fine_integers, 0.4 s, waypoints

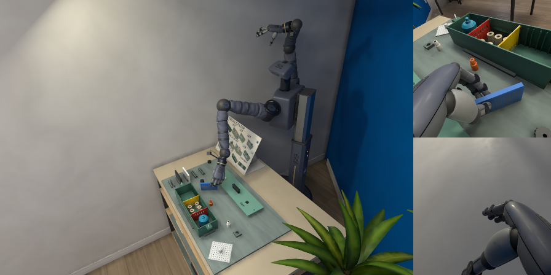R 222 9 825, 68 7 -73, 59 54 60, 96, tips 15 -12 123, 21 106 124, 4 106 125, -13 107 122, -28 104 102. L 199 744 72, 34 24 -91, 57 -82 0, 5, tips 15 -36 124, 23 -56 125, 6 -56 124, -10 -40 64, -21 -40 57. Base. Camera -627 1666 1219, 56 -63 -53, -78 -62 -10
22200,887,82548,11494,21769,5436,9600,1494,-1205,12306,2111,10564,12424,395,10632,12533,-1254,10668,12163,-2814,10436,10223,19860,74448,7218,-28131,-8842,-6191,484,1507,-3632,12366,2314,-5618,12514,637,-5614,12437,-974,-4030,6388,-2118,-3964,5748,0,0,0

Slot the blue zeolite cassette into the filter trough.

22187,886,82553,11495,21768,5439,9600,1492,-1200,12307,2113,10562,12425,393,10631,12533,-1256,10666,12164,-2815,10434,10224,19861,74490,8666,-28129,-8839,-6192,0,1800,-6218,11209,2114,-4319,12014,527,-4435,11871,-971,-4032,5935,-2098,-4042,5393,-1,0,1
